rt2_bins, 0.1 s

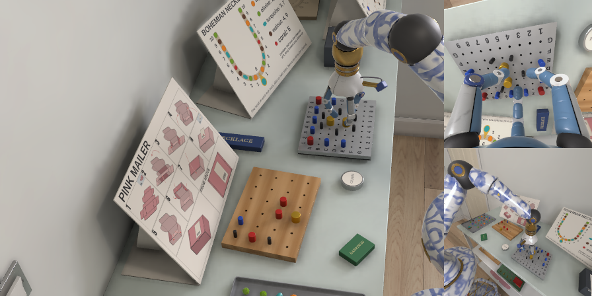R 325 -374 902, 0 -2 -100, 83 55 -1, 35, tips 0 -25 147, 22 13 147, -22 13 147. Camera 642 924 2017, 1 -74 -67, -99 7 -10

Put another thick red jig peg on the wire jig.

0 140 142 128 128 127 131 193 128 128 128 128 128 128 128 128 128
